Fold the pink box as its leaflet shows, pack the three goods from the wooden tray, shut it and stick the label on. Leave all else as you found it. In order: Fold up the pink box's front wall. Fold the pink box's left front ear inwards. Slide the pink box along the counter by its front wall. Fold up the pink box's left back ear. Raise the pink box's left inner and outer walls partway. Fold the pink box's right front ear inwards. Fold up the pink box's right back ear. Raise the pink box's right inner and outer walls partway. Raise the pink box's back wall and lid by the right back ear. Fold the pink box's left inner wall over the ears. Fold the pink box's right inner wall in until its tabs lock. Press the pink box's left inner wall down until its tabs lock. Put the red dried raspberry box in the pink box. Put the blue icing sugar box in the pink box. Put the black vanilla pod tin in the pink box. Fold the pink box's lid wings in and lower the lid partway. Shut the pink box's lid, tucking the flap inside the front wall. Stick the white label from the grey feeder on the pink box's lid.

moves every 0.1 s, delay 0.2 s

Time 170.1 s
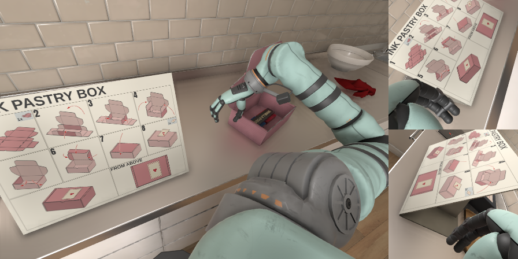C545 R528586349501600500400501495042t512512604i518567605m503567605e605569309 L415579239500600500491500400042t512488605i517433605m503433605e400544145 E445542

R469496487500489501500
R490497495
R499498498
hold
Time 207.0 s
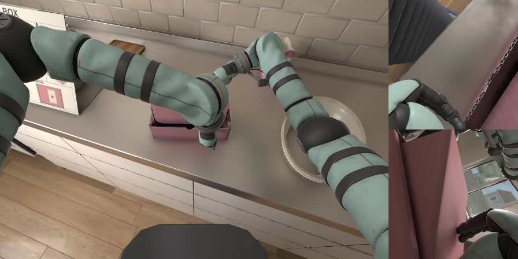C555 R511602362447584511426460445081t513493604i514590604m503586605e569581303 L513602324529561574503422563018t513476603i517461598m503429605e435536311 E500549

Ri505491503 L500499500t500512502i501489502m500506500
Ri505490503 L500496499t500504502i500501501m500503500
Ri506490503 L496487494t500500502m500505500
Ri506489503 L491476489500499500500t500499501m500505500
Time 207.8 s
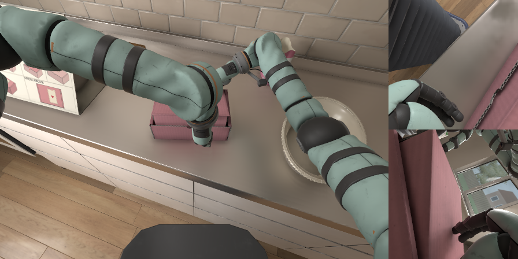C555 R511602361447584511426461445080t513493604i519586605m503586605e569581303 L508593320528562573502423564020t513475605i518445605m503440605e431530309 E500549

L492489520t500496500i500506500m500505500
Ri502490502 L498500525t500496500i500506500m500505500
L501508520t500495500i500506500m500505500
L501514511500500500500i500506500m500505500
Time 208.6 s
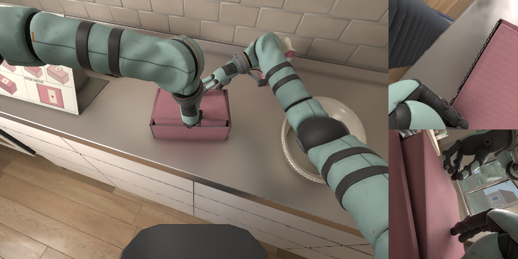C555 R511602361447584511426461445078t513493604i520582606m503586605e569581303 L502592332528562573502423564000t513466605i518456606m503452605e423530307 E500549

Ri500499501 L500515497t500495499i500504499m500499500
Ri499502500 L500512497t500495498m500498500
Ri498506499 L500509498
Ri498506498 L500510498i499502499m500495502
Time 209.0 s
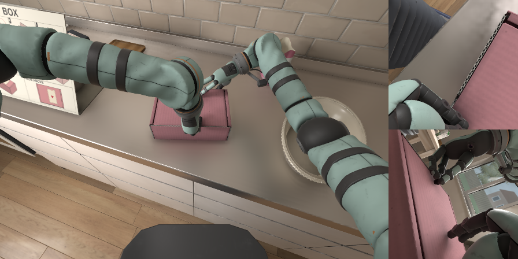C555 R511603361448584511426462444076t513493604i520578607m503586605e569582303 L502600331528562573502423564000t513465605i518457606m503459604e424536308 E500549

Lt501495498
Ri499503499 L499507501
Lt500493498
Ri500504499
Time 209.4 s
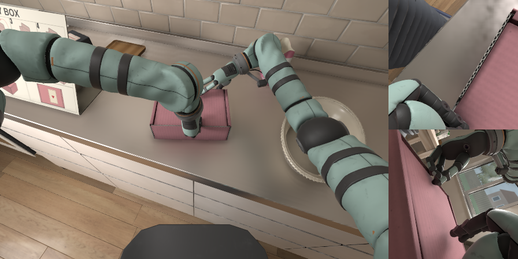C555 R511603362448584512426462444078t513493604i518581607m503586605e569582303 L502601331528562573501423564000t513468605i517461604m504466600e424537309 E500549

hold
hold
Lt499493498i501498501
hold
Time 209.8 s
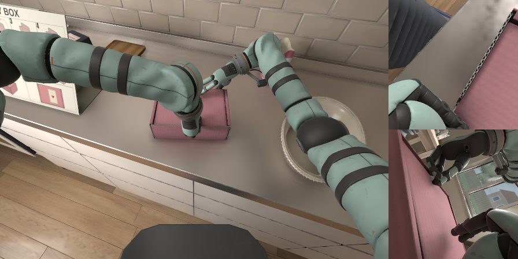C555 R511603362448584511426462444080t513493604i518585606m503586605e569581303 L502602331528562573501424565000t513468606i517461604m504467599e423537309 E500549

hold
Lt499494498i501497501
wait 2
Lt499495498
Li500497500
Lt499494498
hold
Lt499493498
R500494500 L500501500
R500478504 L500487498
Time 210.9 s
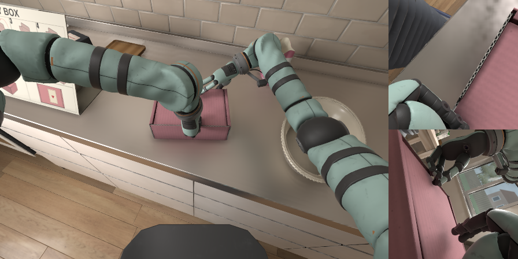C555 R511603362448584511426462444080t513493604i518585606m503586605e569581303 L502602331528562573501424564000t513468605i518461604m504467599e423537309 E500549

R501465505500501498500t500504501i500498500m500497500 L495473495501501501500t499495498i501497500
R505463500499505495500i500497500m500496500 L482466491502506501500t499503499i502490502m499490503
R510467494498509491500t500506501i500494500m500493500 L469467487502511502500t500514500i502483502m500486501
R514473488497512486500t500505500i500497500m500495500 L459470485502515504500t500519500i501478501m500486501
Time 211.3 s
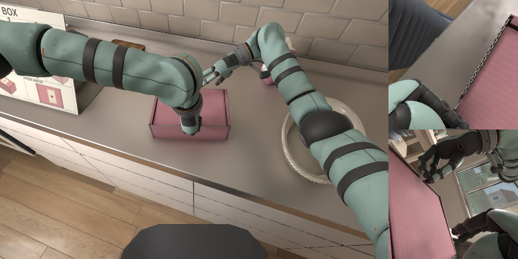C555 R512594362449585512425463445079t513494604i518585606m503585605e569577304 L501596329528562573502424564000t512466604i518459605m504457604e422533307 E500549

R517478484497514483500t500507500i500494500m500493500 L453474486503517504500i500482499m500488500
R519482483496515483500t499510500i500490500m500489500 L452476488503517504500t500508500i499491498
R520484482496515484500t499510500i500490500m500488500 L452476488502517505500t501502500
R520485479496514486500t500509500i500491500m500489500 L452476487502517505500
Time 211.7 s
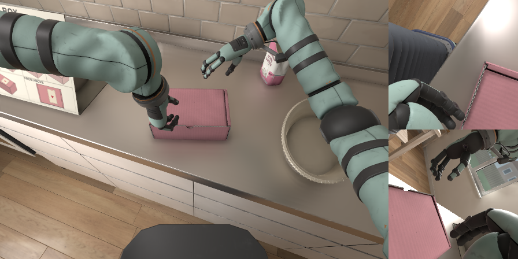C555 R518583359470594516411478461065t513501605i518579606m503578605e580573304 L485583324541561568519421559028t511482604i520440607m503442605e404526298 E500549

R521486474495513488500t500509500i500490500m500495500 L452476487502517505500i499501500
R523488465495511492500t500508500i500496500m500495500 L452476487502517505500
R526491457495510495500t500503500i500495500m500496500 L459479488502515504500t500499500
R527494452494509498500m500499500 L478487493501508502500
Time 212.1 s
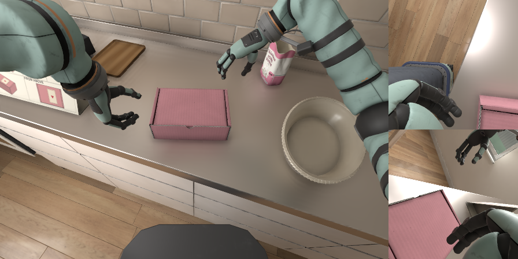C555 R528577350495599514402497483042t513512605i518567606m503565605e594567300 L464573318553562558538421549033t512484604i519437605m503439605e385522278 E500549

R527496451494507500500t501506498i500493498m500497499 Li500501500
R527498452494506501500t500502500i500499500m500499500e536498465
R526497451494507502500t500501500e534497461
R526496450495507501500e534492456 L500499499
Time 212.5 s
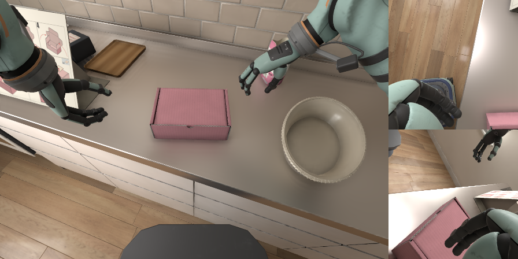C555 R540574330501600508400502497033t513516605i518561606m503562605e612564289 L453568315559562552547422542032t512483604i518438605m503439605e378521267 E500549

R522496456495506500500e528490459
R511497475
R503498493
R500499500
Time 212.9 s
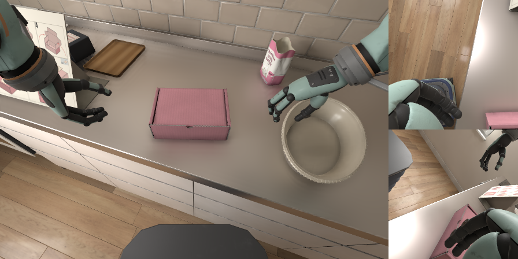C555 R551573309501600502400500508032t513517605i518562606m503561605e626560270 L453568315558563551547422542032t512483604i518439605m503439605e377521266 E500549

hold
hold
hold
L500498497
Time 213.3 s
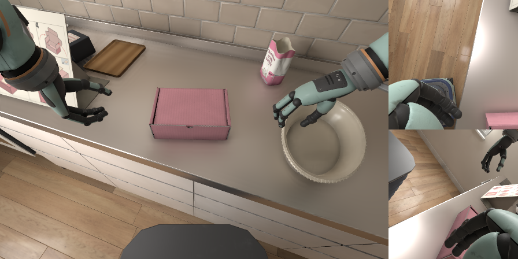C555 R552573307501600500400501508032t513517605i518562606m503561605e627560269 L453568315558563551547422542032t512483604i518439605m503439605e378521266 E500549

L500498498
hold
hold
hold
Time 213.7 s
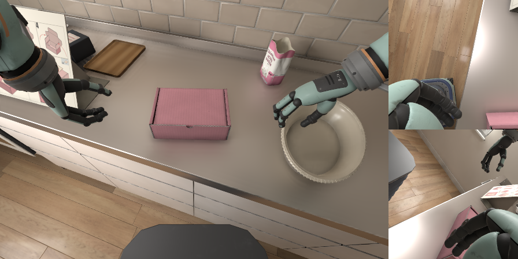C555 R552573307500600500400500508032t513517605i518562606m503561605e627560269 L453568315558563552547422542032t512483604i518439605m503439605e377521267 E500549

hold
B500501499
B500505498
B500510496
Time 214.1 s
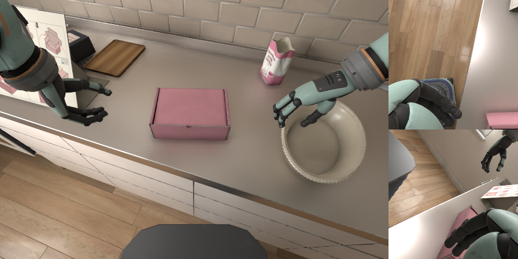C555 R552573307500600500400500508032t513517605i518562606m503561605e627560269 L453568315558563551547422542032t512483604i518439605m503439605e377521266 E500549

B500515494
B499519493
B499524491
B500528489
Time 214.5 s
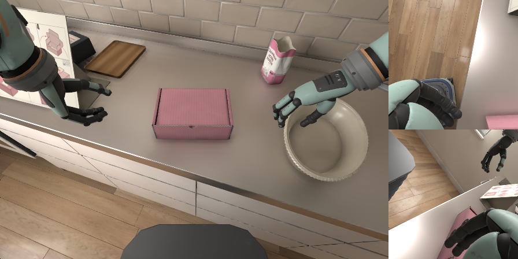C555 R551573307500600500400500508032t513517605i518562606m503561605e627560269 L453568315558563552547422542032t512483604i518439605m503439605e377521266 E500549

B500532487
R499499500 B499536486
B499540484
B500544483
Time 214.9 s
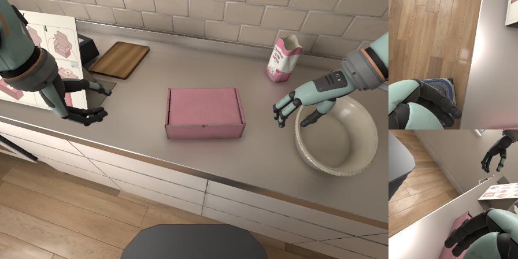C555 R551573307500600500400500508032t513517605i518562606m503561605e628560270 L453568315558563552547422542032t512483604i518439605m503439605e379521266 E500549

B500548481
B500552480
B499555479
B499557478
